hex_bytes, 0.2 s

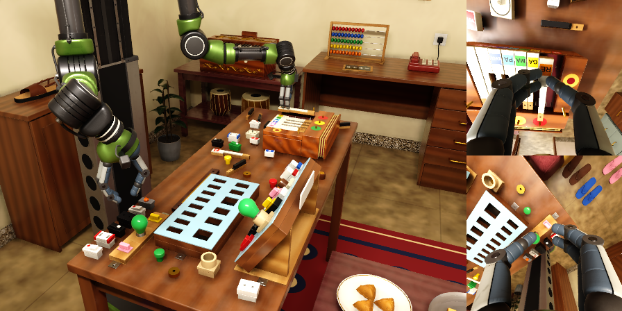R -246 491 783, 0 100 0, -87 0 -49, 24, tips 0 -21 145, 12 20 147, -12 20 147. L 223 578 1613, 0 100 0, 40 0 92, 6, tips 0 11 146, 12 -12 146, -12 -11 147. Base. Camera 1511, 0 45 89, 100 0 0

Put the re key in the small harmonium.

800800800800800800CE880080080080080080080080080080C7F487B800800800FFF800800800800800800800800800800800800
